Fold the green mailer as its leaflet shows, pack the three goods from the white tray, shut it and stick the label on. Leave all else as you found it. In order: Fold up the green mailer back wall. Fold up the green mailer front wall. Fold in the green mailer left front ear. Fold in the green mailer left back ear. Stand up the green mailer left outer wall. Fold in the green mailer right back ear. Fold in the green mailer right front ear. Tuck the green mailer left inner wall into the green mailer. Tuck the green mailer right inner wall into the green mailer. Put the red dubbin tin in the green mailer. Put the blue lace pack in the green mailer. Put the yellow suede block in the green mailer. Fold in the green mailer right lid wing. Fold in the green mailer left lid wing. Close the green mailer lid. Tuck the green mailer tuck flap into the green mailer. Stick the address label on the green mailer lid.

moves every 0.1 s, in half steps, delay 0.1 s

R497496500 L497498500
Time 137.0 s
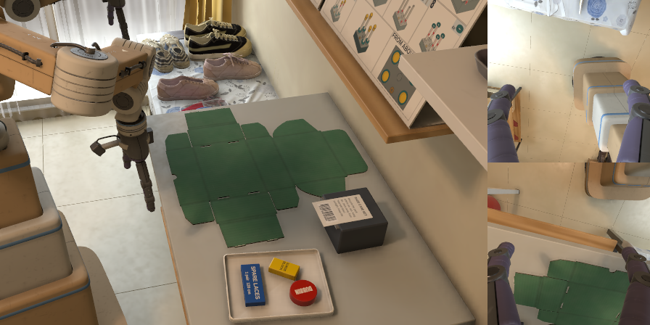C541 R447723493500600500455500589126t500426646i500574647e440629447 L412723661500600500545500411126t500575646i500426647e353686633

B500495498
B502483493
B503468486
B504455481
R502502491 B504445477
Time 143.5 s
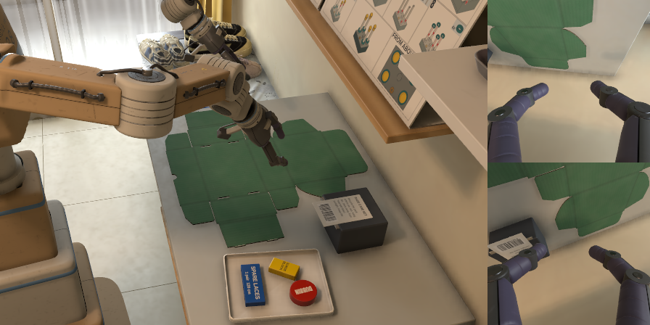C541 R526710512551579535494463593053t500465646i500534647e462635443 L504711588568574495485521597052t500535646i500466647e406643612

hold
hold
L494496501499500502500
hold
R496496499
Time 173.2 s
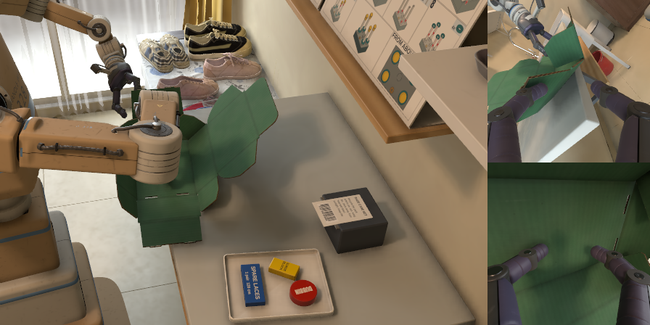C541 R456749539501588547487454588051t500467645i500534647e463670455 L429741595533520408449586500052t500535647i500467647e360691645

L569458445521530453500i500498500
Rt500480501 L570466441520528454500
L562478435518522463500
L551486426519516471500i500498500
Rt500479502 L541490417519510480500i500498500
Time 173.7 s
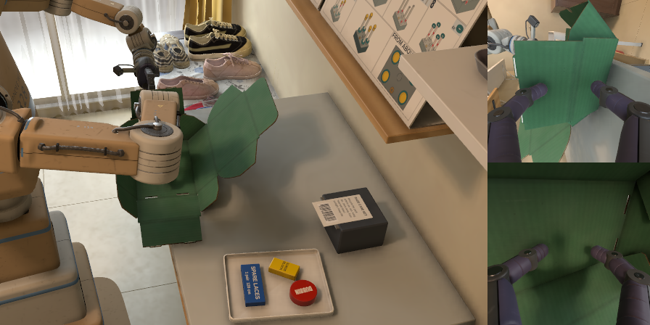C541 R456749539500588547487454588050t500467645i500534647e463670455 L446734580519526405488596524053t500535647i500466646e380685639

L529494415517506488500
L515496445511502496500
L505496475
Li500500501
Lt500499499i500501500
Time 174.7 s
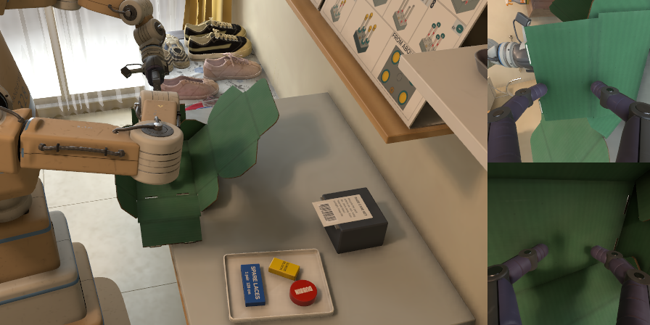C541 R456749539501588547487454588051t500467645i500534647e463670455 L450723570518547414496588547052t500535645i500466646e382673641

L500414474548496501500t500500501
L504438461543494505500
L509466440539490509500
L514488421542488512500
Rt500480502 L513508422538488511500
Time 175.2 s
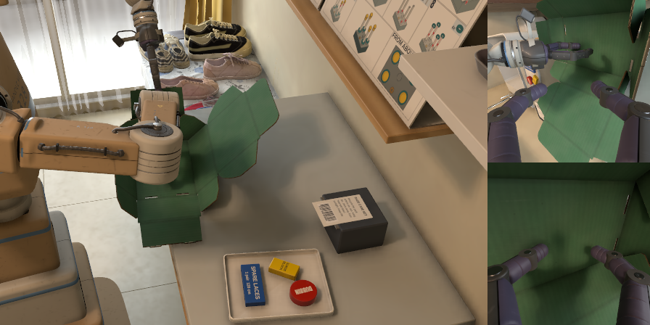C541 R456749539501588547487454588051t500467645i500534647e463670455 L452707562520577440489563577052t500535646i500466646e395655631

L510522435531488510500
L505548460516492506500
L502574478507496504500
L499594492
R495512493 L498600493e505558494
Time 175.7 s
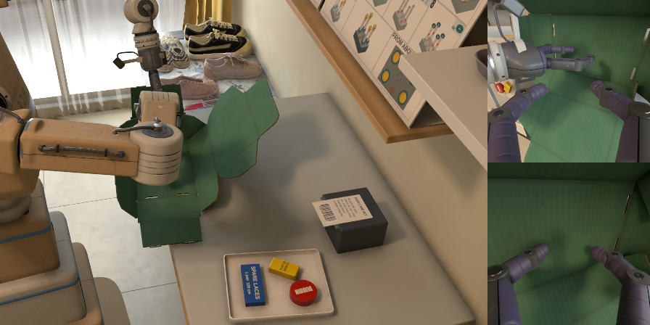C541 R456749539501588547487454588050t500468645i500534647e463670455 L454720550518588457480546586052t500535646i500466646e405658619

R495494493 L498604493e504558493
R495472493t500478502 L496600492
R499460486506498499500t500480502 L492594491
R505456473513492497500t500490500i500502500 L492578494
R509460445526484490500t500510500i500503500 L490556497i500506501
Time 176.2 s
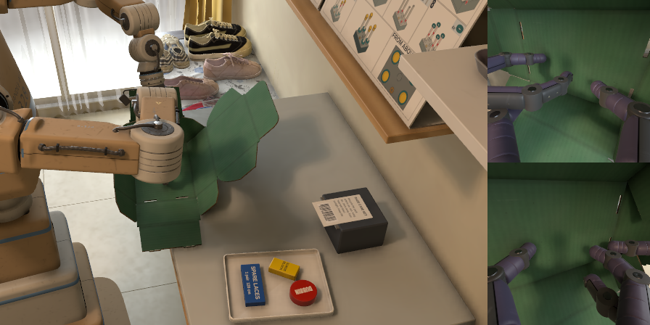C541 R455745537501588548484453587068t500448647i500532647e463668450 L455744549518588456479547585058t500535646i500460646e405671617

R514468418536476485500t500516499i500505500e472512339 L490538500i500508501
R515478398544470482500t500515499e446520312 L493520499i500508501
R510482394547468481500t500508499 Lt500505501
R513484394548466480500i500499500 L494510495498502499500t500508502i500500499
R513484397545466480500 Lt500509502i500498500
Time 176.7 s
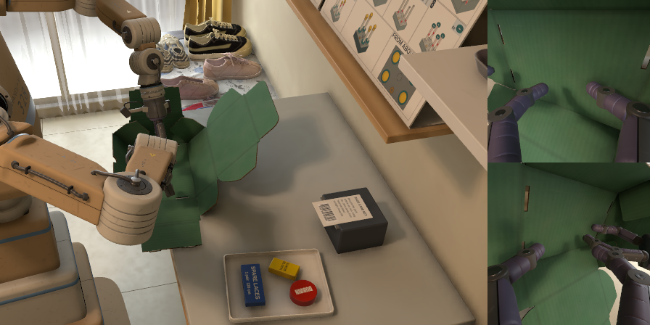C541 R458738516498568573458433561056t500464646i500536647e450671409 L455749549518589458480545587044t500529644i500468647e405673616

R514486405542470480500t500501500 Lt500510502
R517488420535474483500 Lt500511502i500498500
R532502449523480485500 Lt500512503
R552516478512486489500 Lt500513503
R572528500503490490500 Lt500513503
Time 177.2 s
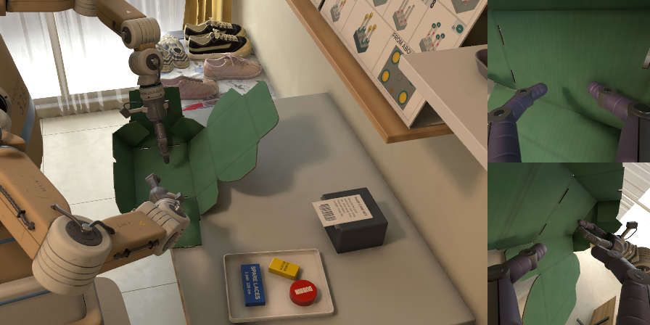C541 R464736497488546588437428529054t500465646i500535647e441672399 L455749549518589458480545587048t500531645i500466647e405673616

R586532506499492489500 Lt500514503
R586534509496492489500 Lt500515503
R578530510495492491500 Lt500516503
R553522518496496492500 Lt500516503
R523512532497500495500 Lt500517503
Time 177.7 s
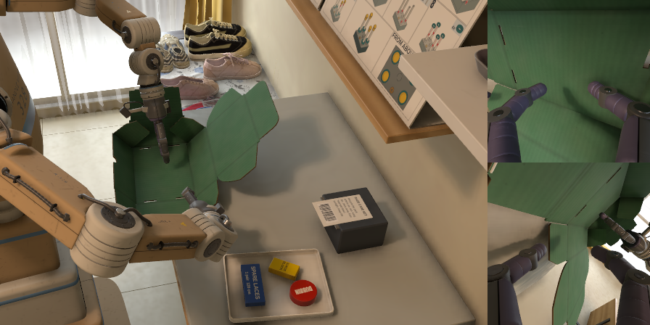C541 R484745499484547587429433523054t500465646i500535647e451677414 L455749549518589458480545587050t500532645i500465647e405673616

R491504558
R474498575498500499500e516506531 Lt500518502
R477498556 Lt500518502
Lt500519502
hold
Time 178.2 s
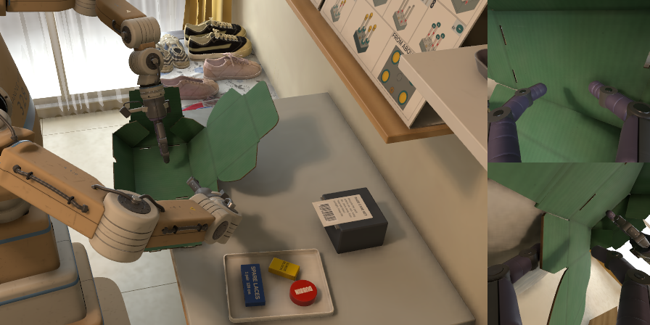C541 R482746512484548586428435524054t500465646i500535647e454679420 L455749549518589458480545587050t500532646i500465647e405672616

R498496499
R494496498 Lt500519501
R480494483
R462490471 Lt500519501
R447476477499502502500
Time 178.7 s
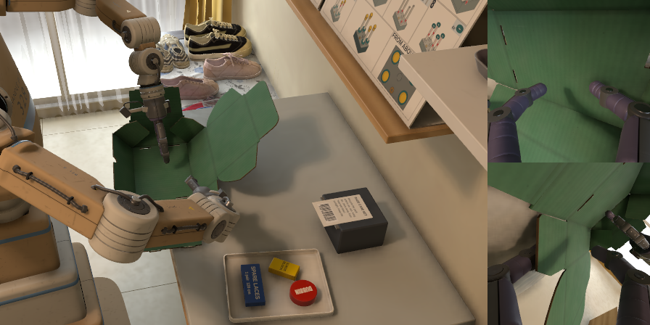C541 R480746509485549586428435524054t500465646i500535647e452678415 L455749549518589458480545587051t500533645i500465647e405673616

R440462500496506505500
R444458529492520516500
R457462552489532529500
R471472567485542537500t500502499
R484484578485546540500 Lt500518502
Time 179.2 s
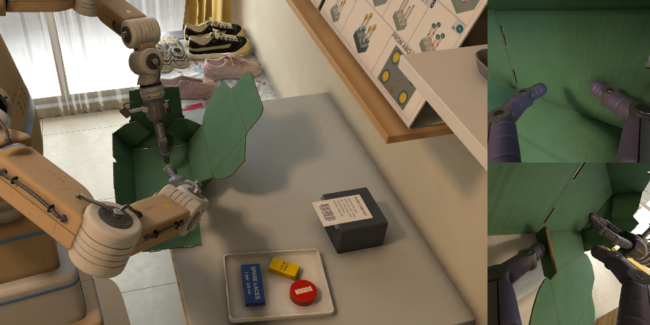C541 R468738514492553585444428540055t500463646i500535647e450675411 L455749548518589458480545587052t500534645i500465647e405673616

R500498578485548540500t500503499e534508559
R514510574488548539500
R527524564490542534500
R533534551494534526500
R523524529496520515500
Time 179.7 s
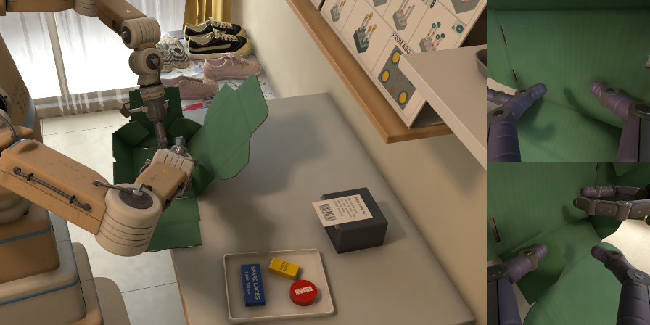C541 R472741532505562579489422562052t500466645i500535647e457679426 L455749549518589457480546587051t500533645i500465647e405673616

R505506507499506502500t500500501
R479478472504482483500 Lt500518502
R459462440510462469500t500498501
R461464413514450462500
R469478399515450466500t500498500
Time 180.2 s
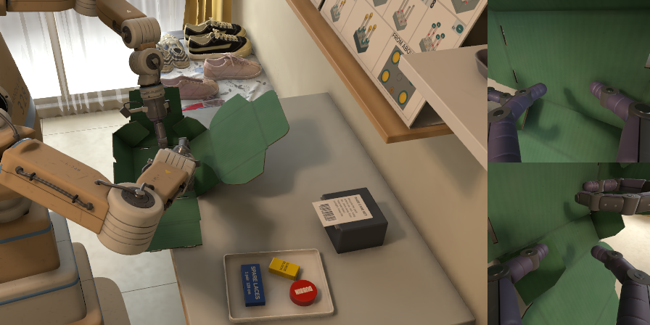C541 R469738526503559581475422558052t500466646i500535647e453677416 L455749549518589458480546587051t500533645i500465647e405673616

R471488390517466486500t500499500
R469492391516488508500
R463498394512500523500
R457504405510504529500
R440516432509512536500
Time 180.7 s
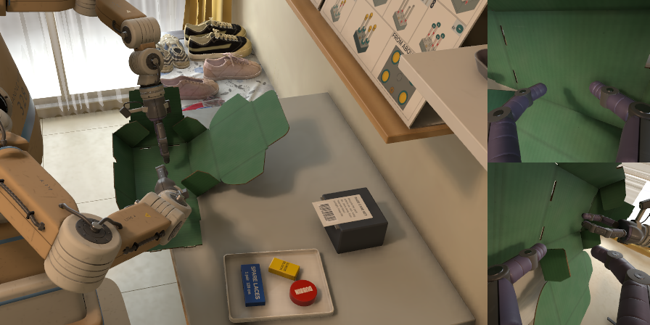C541 R461736499490548587466416542054t500465646i500535647e438672397 L455749549518589458480545587051t500533645i500465647e405673616

R423530452507518545500
R413538467506522549500
R414536475504522548500
R430528494503518537500
R452516517501512524500e505514507
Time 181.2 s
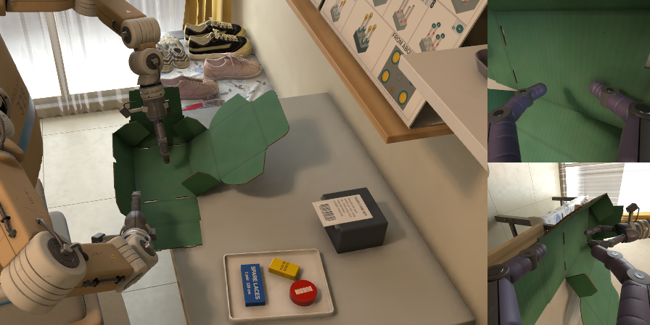C541 R442744488488539591508409540054t500465646i500535647e429674390 L455749549518589458480546587051t500533645i500465647e405673616

R474502554501506511500
R491492576499502504500
R521476562
R549460535498498499500
R554456535495492493500 Lt500518503
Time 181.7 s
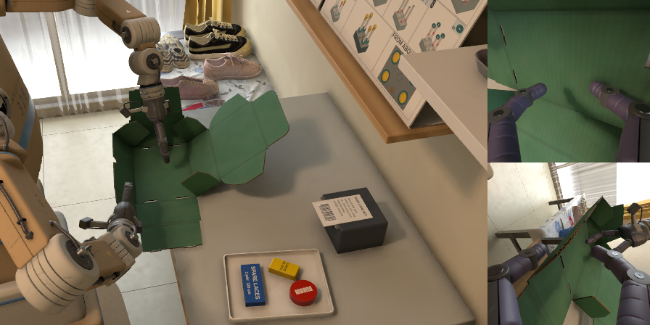C541 R439744500488538592517409539054t500465646i500535647e434679395 L455749549518589457480546587051t500533645i500465647e405673616

R546460554489484488500
R525472573484476482500
R508484582482470477500t500502500 Lt500517502
R485500581481468476500t500503499e569494586
R467512574482468477500
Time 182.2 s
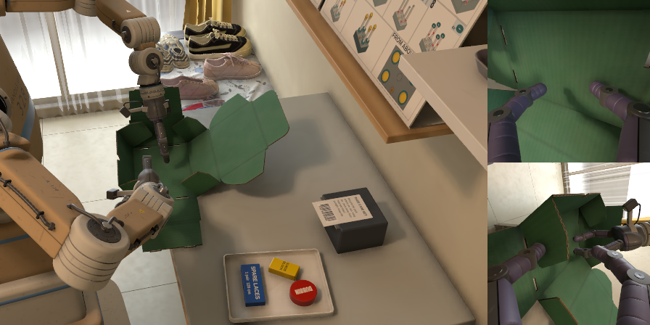C541 R448737516478550584496414550055t500464646i500535647e449677411 L455748549518589458480545587051t500533646i500465647e405672616

R450526560484472479500
R443532546488476483500
R458524525493486489500 Lt500518501
R488504505498498499500
R525480476505512509500t500499501
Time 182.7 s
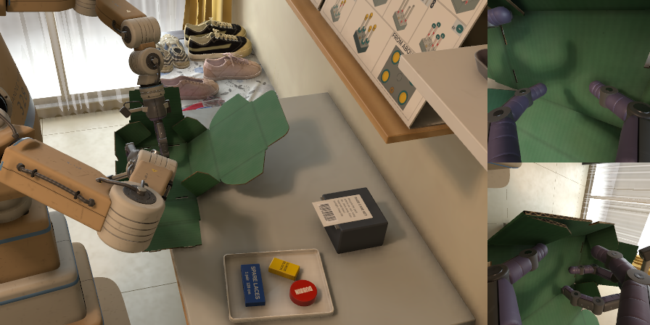C541 R438743528470561573474421556052t500467645i500535647e456678424 L455748549518589458480545587051t500533646i500465647e405672616

R554462451513524516500 L494514501
R560464425518524507500t500498501
R546478416516512490500
R536488426511492462500
R528494445503472440500
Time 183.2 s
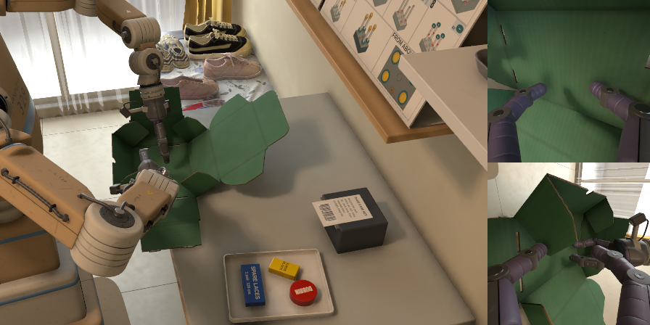C541 R449737515479553582484415550053t500465646i500535647e448675408 L455749548518589458480545587051t500533645i500465647e405673616

R523498460498462428500e491470482
R524502465497458425500e495474488
R523508469500452428500e498480493
R525516476501448430500e505492504 Lt500517502
R527522483501446433500
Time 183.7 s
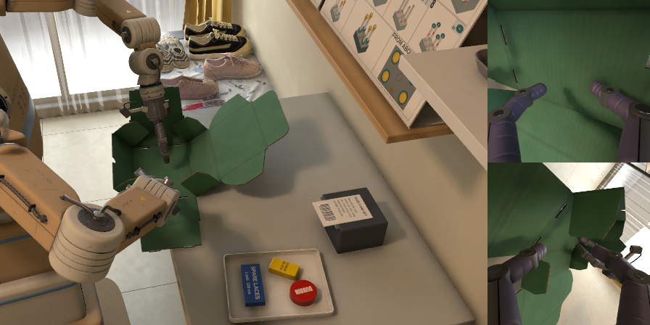C541 R457738502487562577421446530054t500465646i500535647e444669402 L455749549518589458480545587051t500533645i500465647e405673616

R526524488501444436500
R524524486501442436500
R523522488501446439500
R514514493501466462500
R504504498500488484500
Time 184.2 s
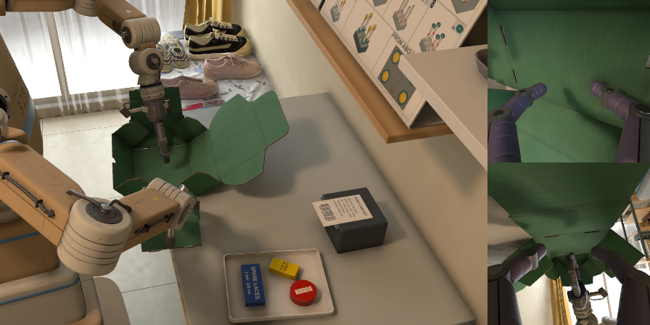C541 R463745498487568572401497485054t500465646i500535647e447669405 L455749549518589458480545587051t500533645i500465647e405672616

hold
hold
hold
Lt500516502
R496496502
R495496503
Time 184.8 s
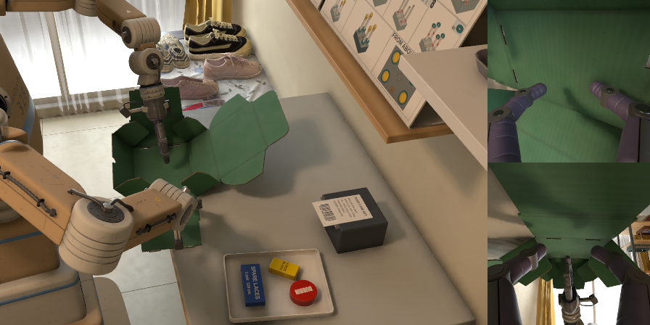C541 R464745498488568572401500483054t500465646i500535647e447669405 L455749549518589458480545587051t500533645i500465647e405672616

hold
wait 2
Rt500496500i500503500
Rt500479501i500520501
Rt500455494i500545495
Rt500445484i500555487
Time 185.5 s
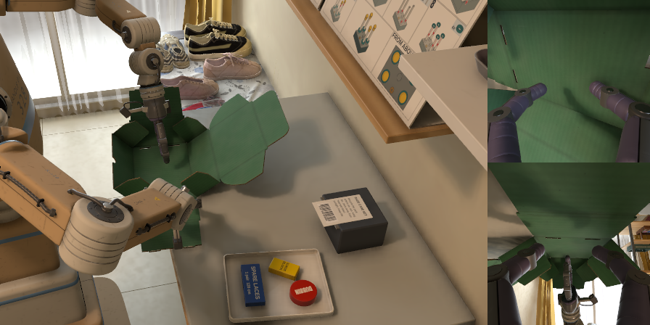C541 R463745498488568572401500483076t500453648i500545648e447669405 L455749549518589458480545587051t500533645i500465647e405672616

Rt500455480i500549481
Ri500530484
Rt500490492i500514490 Lt500516503
Rt500494495
Rt500496495
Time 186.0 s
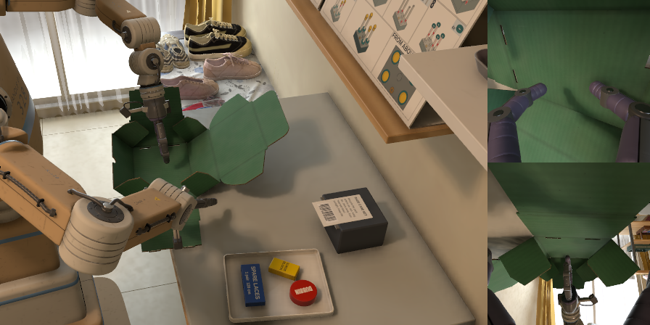C541 R463745498488568572401500483126t500404632i500601630e447669405 L455749549518589458480545587051t500533645i500465647e405672616

R499498502t500498497
R500508516499494502500 Lt500517502
R501526540498482506500t500499499
R501534552496478507500
R498530553498482506500
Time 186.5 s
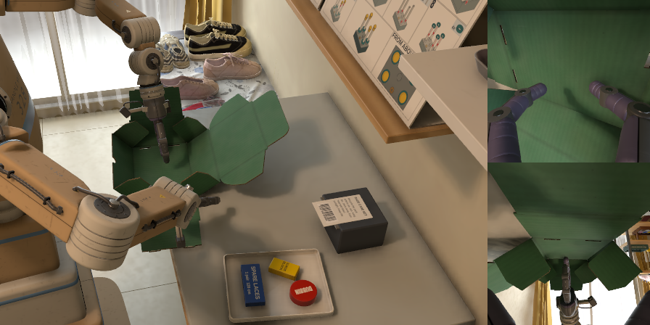C541 R463747502482568571403498478126t500399627i500602629e450670410 L455748549518589458480545587051t500533646i500465647e405672616

R494522547499488504500
R492514540 Lt500517501
R491508536
R487504531500500497500
R481504523499502494500
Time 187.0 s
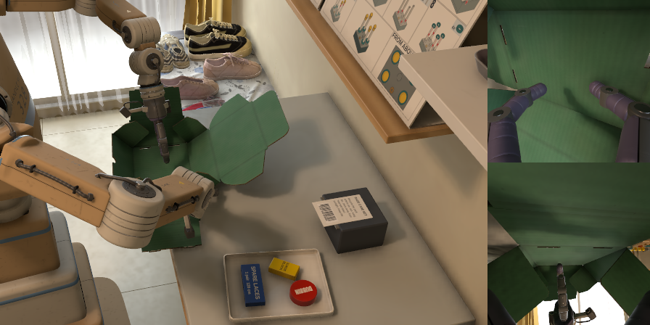C541 R462753514473568568405494468126t500399626i500602629e457675424 L455749549518589458480545587051t500533645i500465647e405672616

R473504514501504493500e498502496 Lt500517502
R471502513502512491500
R479502522503522490500
R486500523504522493500
R493498515
